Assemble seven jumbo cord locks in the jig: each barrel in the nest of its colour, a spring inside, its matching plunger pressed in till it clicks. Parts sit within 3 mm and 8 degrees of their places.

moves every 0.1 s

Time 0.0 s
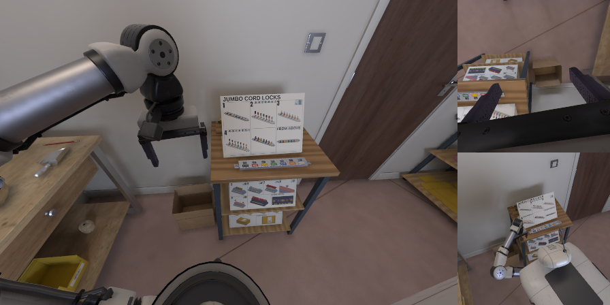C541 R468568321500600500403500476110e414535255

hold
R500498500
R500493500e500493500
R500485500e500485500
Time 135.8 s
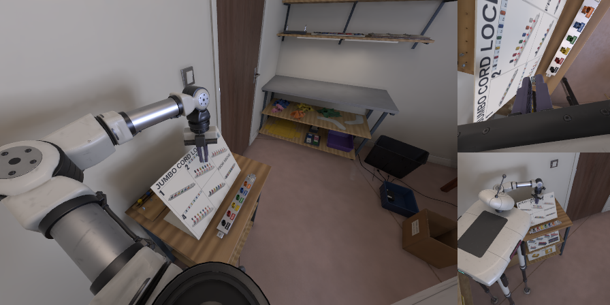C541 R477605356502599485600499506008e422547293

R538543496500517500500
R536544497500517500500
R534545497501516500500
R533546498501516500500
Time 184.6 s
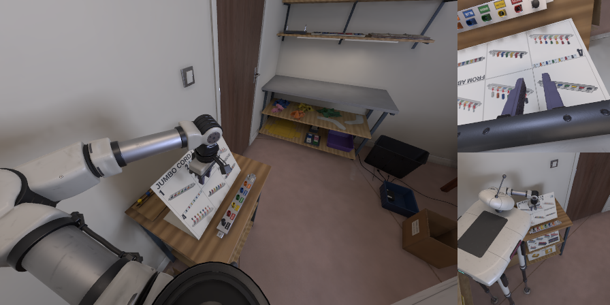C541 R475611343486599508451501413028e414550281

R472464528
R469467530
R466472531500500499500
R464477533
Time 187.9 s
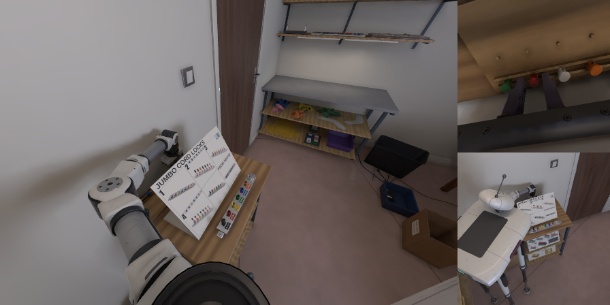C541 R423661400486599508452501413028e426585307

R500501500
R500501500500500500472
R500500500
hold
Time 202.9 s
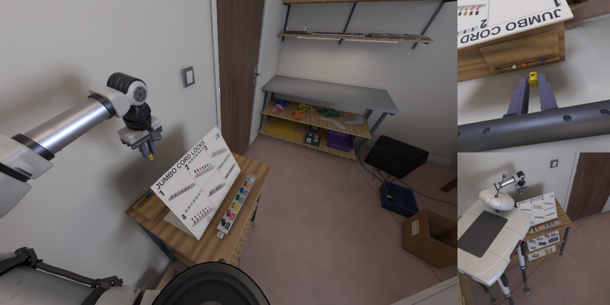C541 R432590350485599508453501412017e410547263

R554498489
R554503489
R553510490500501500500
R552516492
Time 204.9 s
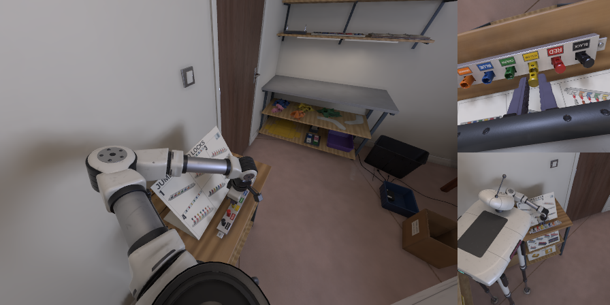C541 R505652343486599508452500412017e432565312

hold
R500500500
hold
R500502499
R500504498
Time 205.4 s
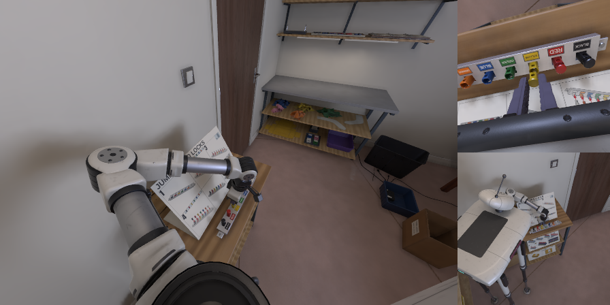C541 R504653343486599508452500412017e432565312

R500505499
R500506500
R500506500
R500506500
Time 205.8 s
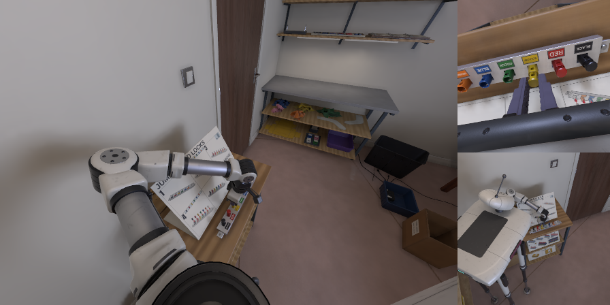C541 R504655342486599508452500412017e432566313

R500505500
R500506500
R500506500
R500506500
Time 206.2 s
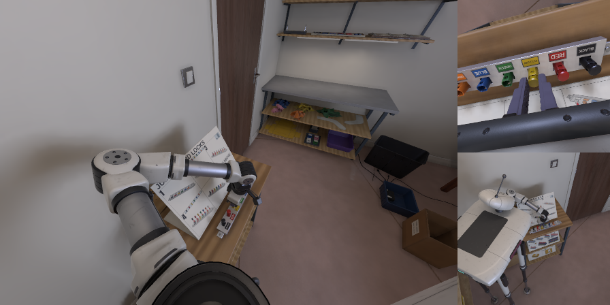C541 R505657343486599508452500412017e432568313

R500506500
R500509500
R499511500
hold
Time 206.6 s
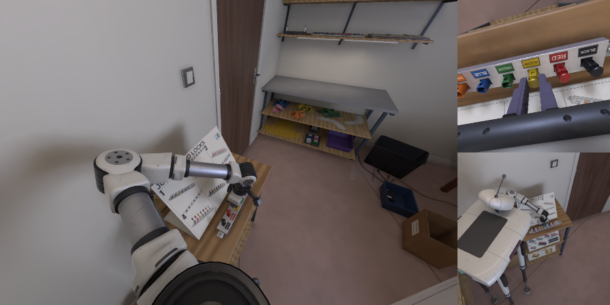C541 R505659343486599509452501412017e433569314

hold
hold
R500504500
R500501500499500500511
R499500500
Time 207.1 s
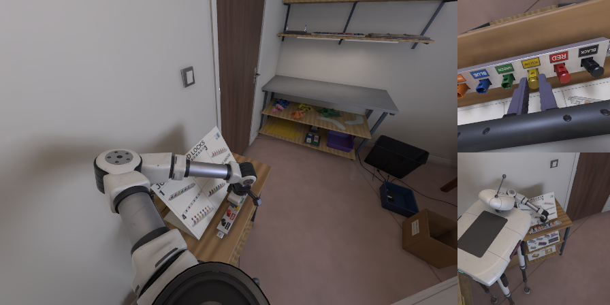C541 R505659343486599508452500412017e433568314

hold
hold
hold
hold
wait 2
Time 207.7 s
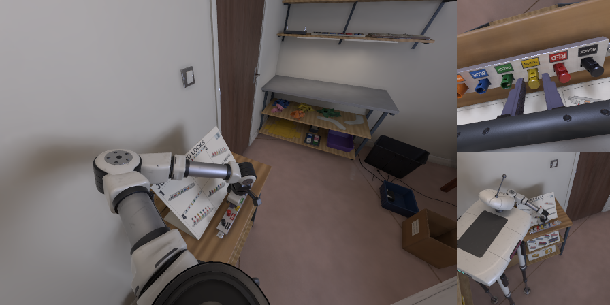C541 R504659343486599508452500412028e432568314

R500489500
R499476501
R494464504
R489457509
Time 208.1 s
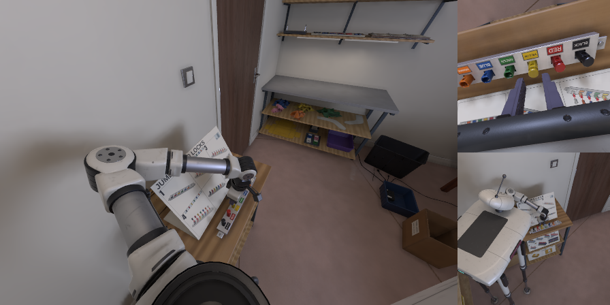C541 R503650343486599508452500412028e431563311

R483453515e487478481
R479453519e487480480
R475453521500500500500
R474453522
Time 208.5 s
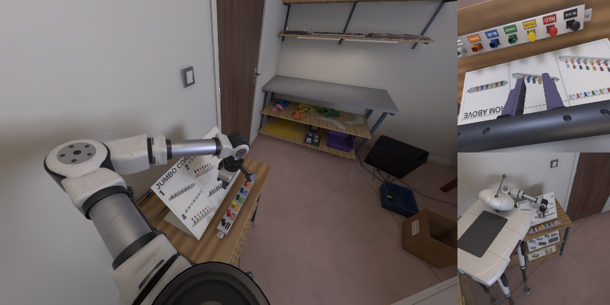C541 R495630351486599508452501412028e427554303

R474454522
R474455522
R472457524500500499500
R469459525
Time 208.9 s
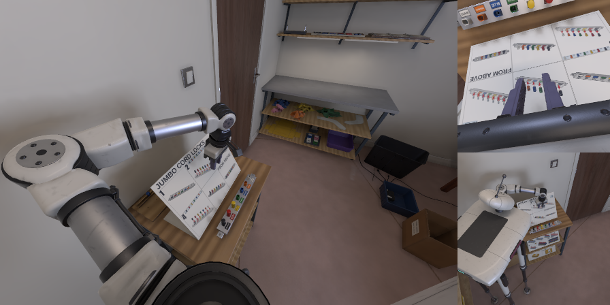C541 R483611361486599509452501412028e424546297

R466464527
R463468529
R460475531
R458482532
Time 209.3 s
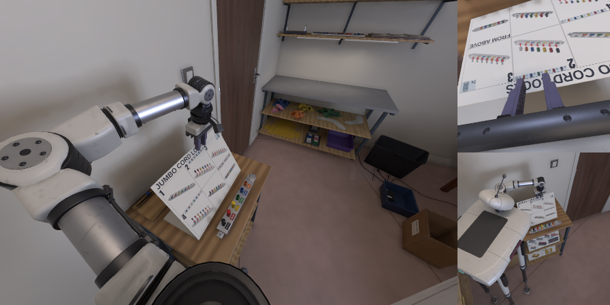C541 R468597373487599508452501412028e424544295

R456491534
R454498534
R455507534
R457515534
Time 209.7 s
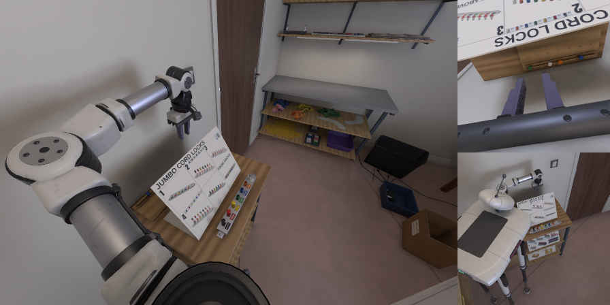C541 R449595388487599508452501412028e426547299

R462527532
R467536529
R475545525
R481550521
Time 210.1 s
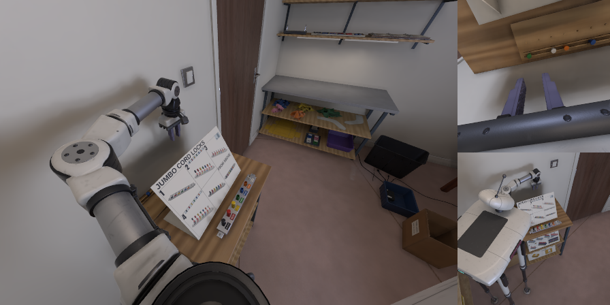C541 R435609400487599508452501412028e429556307

R486554517
R490555515
R492556513
R493556512
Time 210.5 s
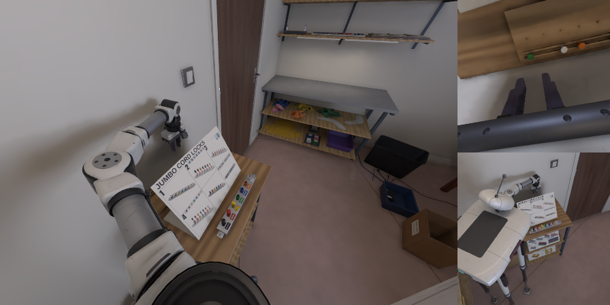C541 R431629406487599508452501412028e431569312

R495554509500501500500
R497550507
R498541503
R500530501
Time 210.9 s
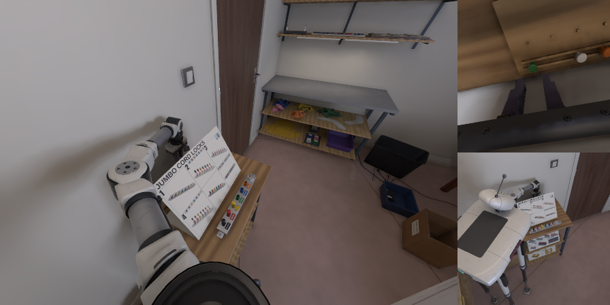C541 R429652409487599508451501413028e434580316

R500516500
hold
R500501500
hold
R500501500
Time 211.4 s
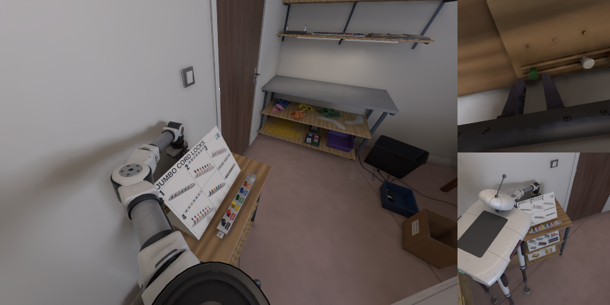C541 R428657409487599509451501413028e435582316

R500506501
R500511501
R500512500
R500509500
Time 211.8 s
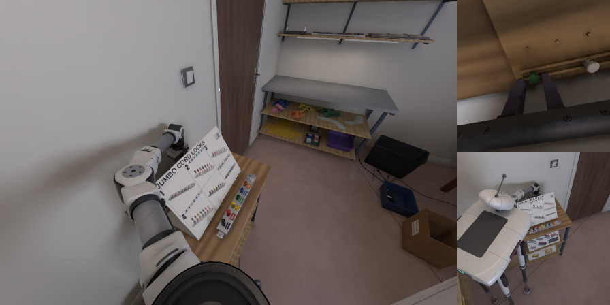C541 R428660410487599508451501413028e435584316

R500506500
R500504500
R500502500
hold
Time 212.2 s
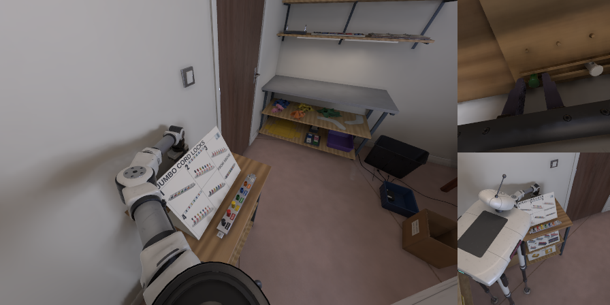C541 R428662410487599509451501413028e436585317

R500500500500500501472
hold
R500500500500500500500
R500500500
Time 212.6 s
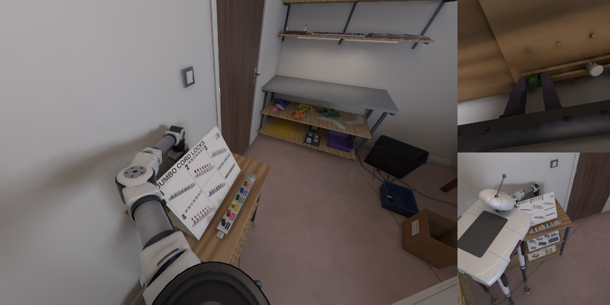C541 R428662410486599509451501413017e436585317

hold
hold
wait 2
R500489500
R500477500
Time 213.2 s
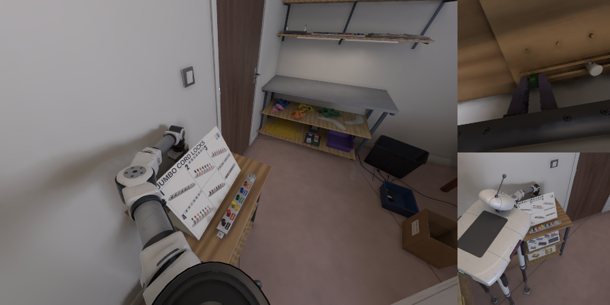C541 R429661410486599509451501413017e436584316

R500463500
R501455499
R502448498
R505446496
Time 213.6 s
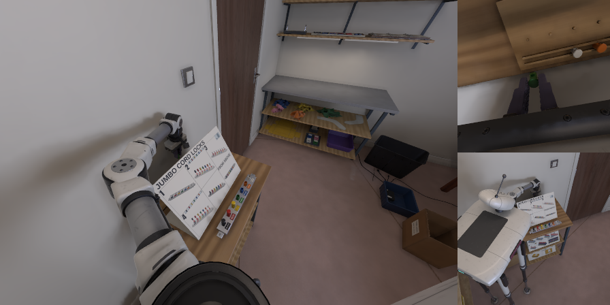C541 R429643409486599509451501413017e433575315

R507444494
R509445492
R510446490
R512447489
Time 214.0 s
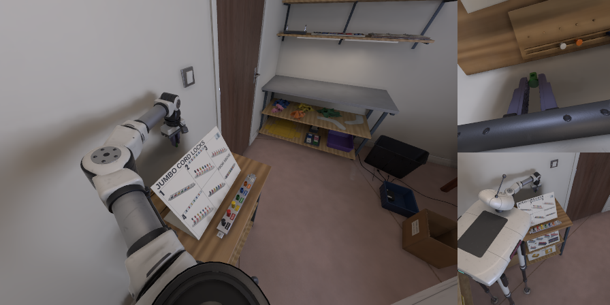C541 R432619406486599509451501413017e432562311

R516448487500500499500
R520450485
R526456481
R533463477
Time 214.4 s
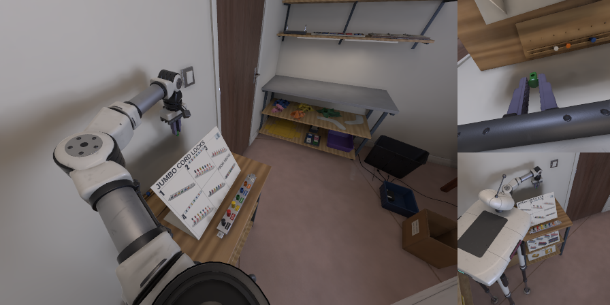C541 R440598399486599509451501413017e431551307

R540473474
R544482472
R547491471
R548497470
